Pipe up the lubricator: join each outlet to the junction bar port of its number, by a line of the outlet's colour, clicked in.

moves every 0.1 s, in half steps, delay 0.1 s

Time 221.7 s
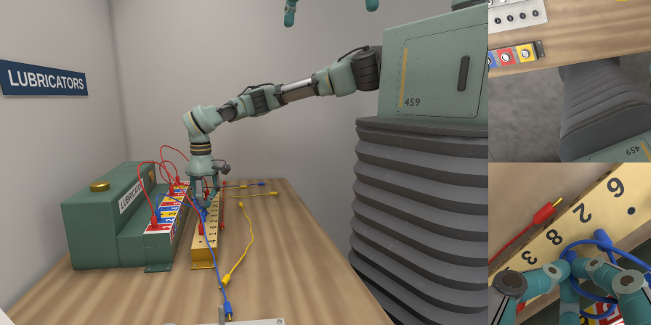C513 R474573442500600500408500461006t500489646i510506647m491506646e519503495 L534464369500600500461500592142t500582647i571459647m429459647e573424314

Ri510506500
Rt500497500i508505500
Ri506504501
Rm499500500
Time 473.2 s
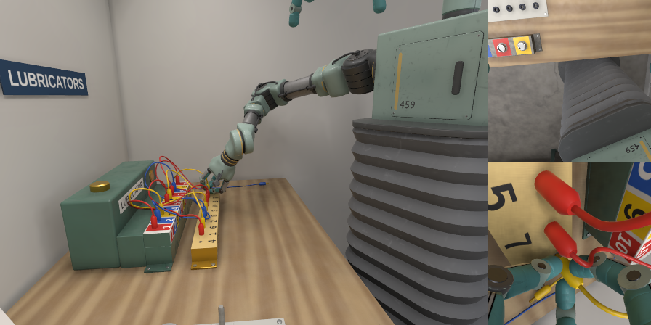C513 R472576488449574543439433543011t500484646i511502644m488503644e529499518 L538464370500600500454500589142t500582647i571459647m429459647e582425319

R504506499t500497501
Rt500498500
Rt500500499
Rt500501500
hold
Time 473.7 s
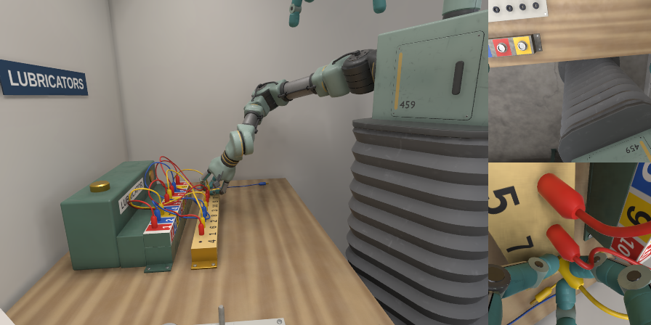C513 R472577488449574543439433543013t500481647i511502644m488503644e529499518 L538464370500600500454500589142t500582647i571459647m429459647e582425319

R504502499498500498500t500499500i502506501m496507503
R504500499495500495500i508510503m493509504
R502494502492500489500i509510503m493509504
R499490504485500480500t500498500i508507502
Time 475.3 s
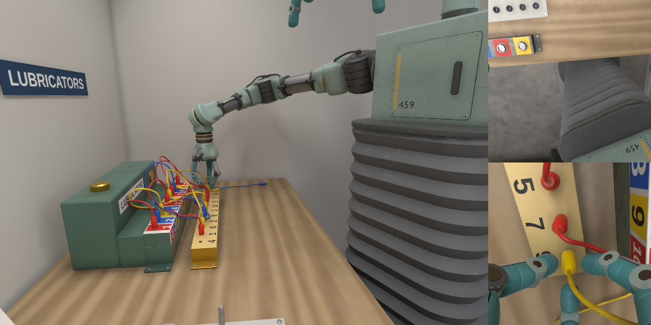C513 R471572489500600500420500560025t500480646i518510646m483511647e530492521 L538464370500600500454500589142t500582647i571459647m429459647e582425318

Rt500504500i497498500m504497500
Rt500505500i496498500m505497500
Rt500505500i496498500m505497500
Rt500505500i496498500m505497500
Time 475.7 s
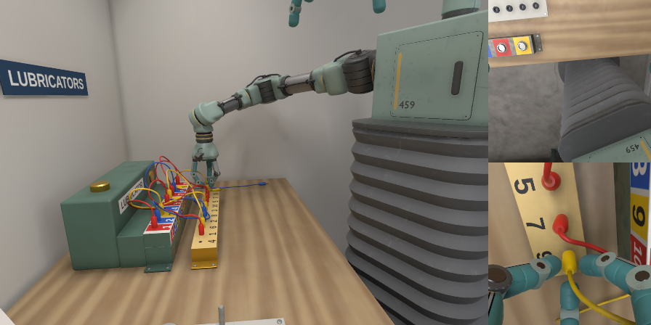C513 R471572489500600501420500560016t500484646i515509646m487508647e530492521 L538464370500600500454500589142t500582647i571459647m429459647e582425319

Rt500505500i496497500m505497500
Rt500505500i496497500m505497499
Rt500505500i496497500m505497499
Rt500499500i496498500m505497500
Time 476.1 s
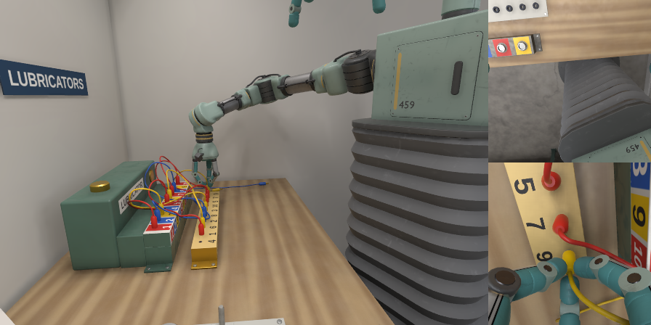C513 R471572489500600501420500560006t500489647i510506647m491505647e530492521 L538464370500600500454500589142t500582647i571459647m429459647e582425319

R504500499t500501499i499499499m501499499
R504502497t500507496i493496495m507495495
R503510495m507496495
R503514495i492496496m507496496
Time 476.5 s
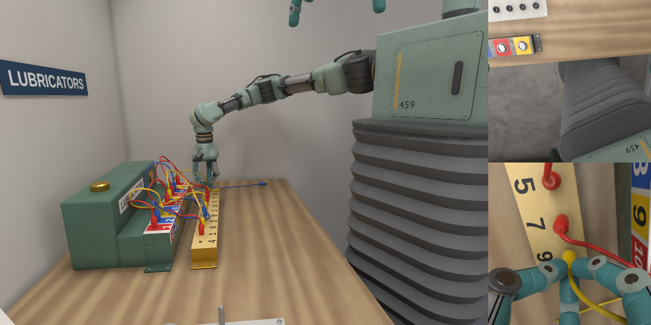C513 R471573489500600501420500560004t500490646i510505646m493504646e530492521 L538464370500600500454500589142t500582647i571459647m429459647e582425319

R504520497t500506498i493496497
R504526499
R504530499
R502528500
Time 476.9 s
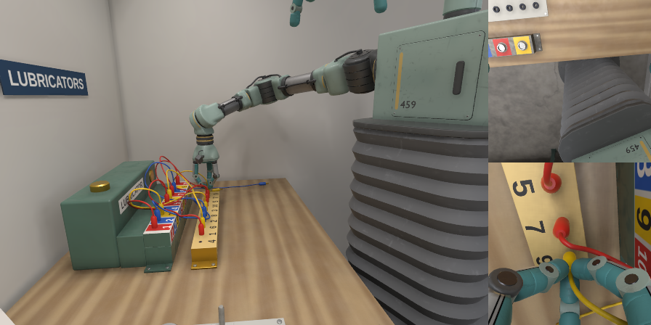C513 R471574489500600500421499561003t500490646i509505646m493505646e530493520 L538464370500600500454500589142t500582647i571459647m429459647e582425319

R502528500
R502526500
R502516500
R502504500
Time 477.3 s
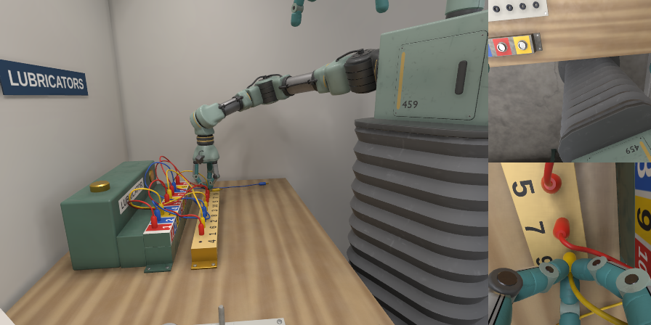C513 R471574489499600500421499561003t500491646i509505646m492505646e530493520 L539464369500600500454500589142t500582647i571459647m429459647e582425319

R502496500
R502492500
R504490499
R504492497
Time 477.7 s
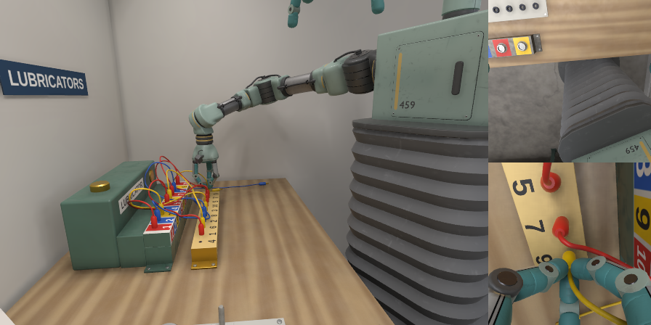C513 R471574489501600501420500560003t500490647i509505646m492504646e530493520 L537464370500600500454500589142t500582647i571459647m429459647e582425319

hold
hold
hold
hold
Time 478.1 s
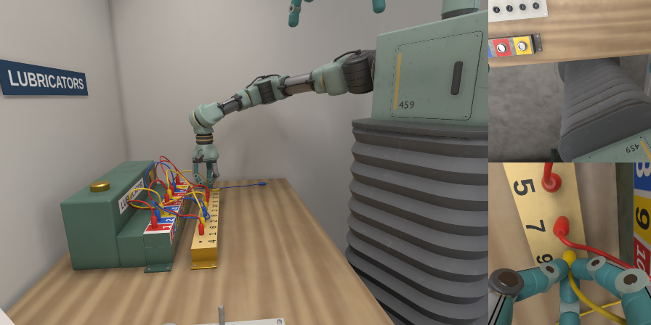C513 R471574489500600501420500560003t500490647i509505646m493504646e530493520 L538464370500600500454500589142t500582647i571459647m429459647e582425319

hold
hold
R502494498
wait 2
R504494497t500504498i495497497m505497497
Rt500498499i501501499m498501499
Rt500490500i508505500m491505500
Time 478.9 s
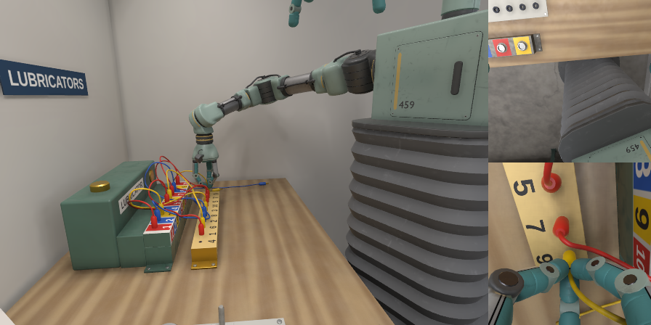C513 R471573489500600501420500560003t500490647i509505646m493504646e530493520 L538464370500600500454500589142t500582647i571459647m429459647e582425319

Rt500488500i510506500m489506500
Ri509505501m490506501
hold
hold
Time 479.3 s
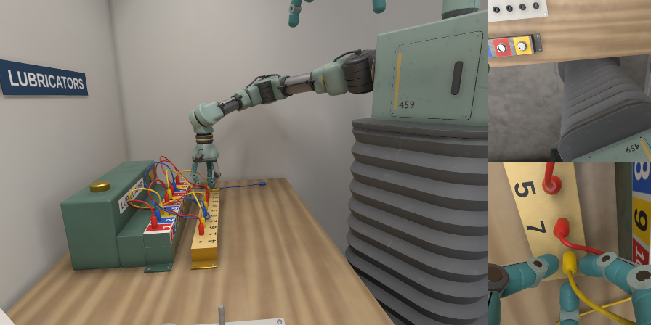C513 R471573488500600501420500560025t500479646i518510646m482510646e530493520 L538464370500600500454500589142t500582647i571459647m429459647e582425319

hold
R502496500
R502494500
R504482499
R508464499
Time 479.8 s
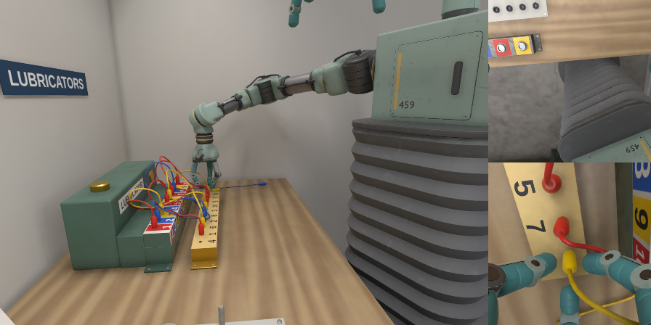C513 R471573489500600501420500560028t500478646i519511646m481511647e530493521 L538464370500600500454500589142t500582647i571459647m429459647e582425319

R521442503
R538422509498498500500
R553418517497486496500
R558428522495470491500
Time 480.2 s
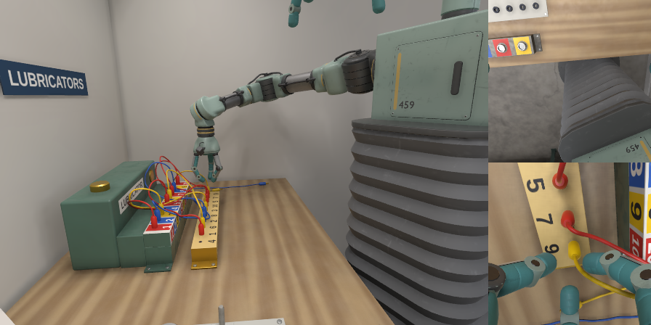C513 R474564489500600500420500560028t500478646i519511647m481511647e535488525 L538464370500600500454500589142t500582647i571459647m429459647e582425319

R553450531494454485500
R538470537491444481500
R523486545493442481500
R507496548495442480500
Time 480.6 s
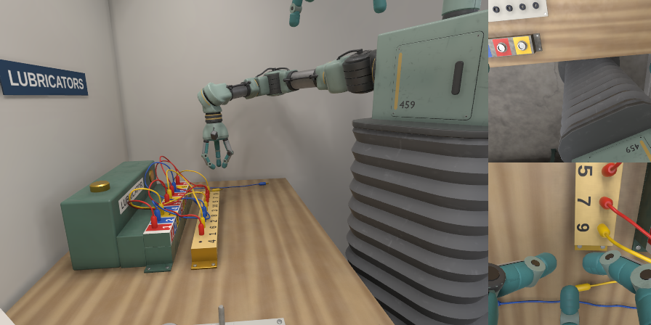C513 R483556494508600497408509537028t500478646i519511647m481511647e540486528 L538464370500600500454500589142t500582647i571459647m429459647e582425319

R499504549497442480500
R492508546497442480500
R488512544499442480500
R486512542501442480500
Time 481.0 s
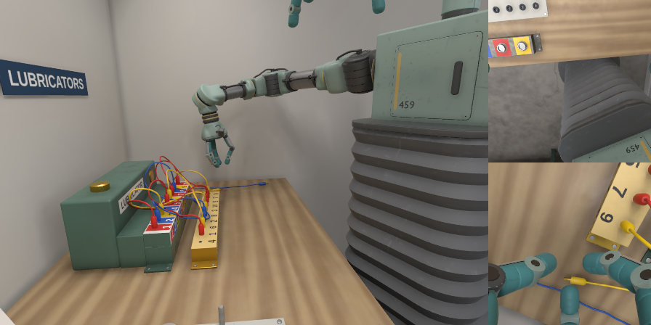C513 R483557503521598499402521504028t500478646i519511647m481511647e536488526 L538464370500600500454500589142t500582647i571459647m429459647e582425319

R486514542505444477500
R484514543507446477500
R486516540509452478500e453520452
R485514538507458481500e459516455
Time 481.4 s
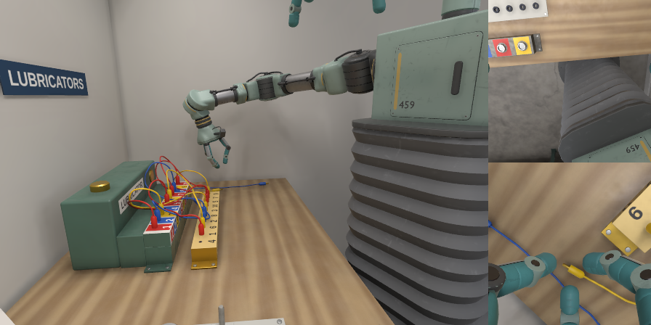C513 R480560511532594509410534473028t500478646i519511647m481511647e528492519 L538464370500600500454500589142t500582647i571459647m429459647e582425318

R487512536508468487500
R489510536505478491500
R492508529503488495500
hold
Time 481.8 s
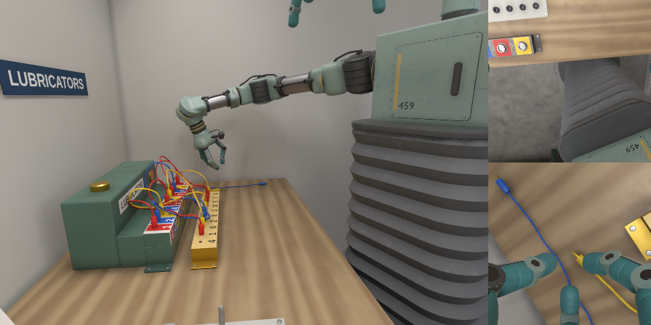C513 R478562516537591518419542460028t500478646i519511647m481511647e525493515 L538464370500600500454500589142t500582647i571459647m429459647e583425319

hold
hold
hold
R491500505
R478506513501504504500
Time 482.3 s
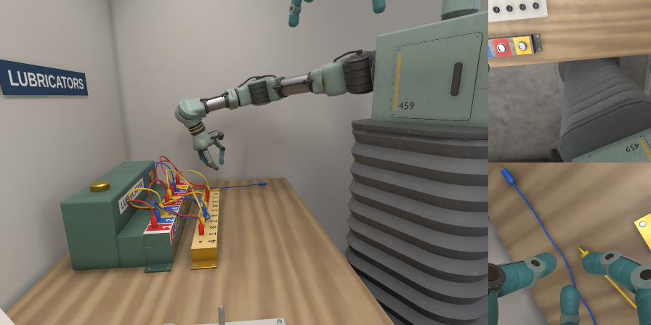C513 R477563519538590520420543458028t500478646i519511647m481511647e524494514 L538464370500600500454500589142t500582647i571459647m429459647e583425319

R472510516497510510500
R476514516492518517500
R486516512491522523500
R493518509491522523500
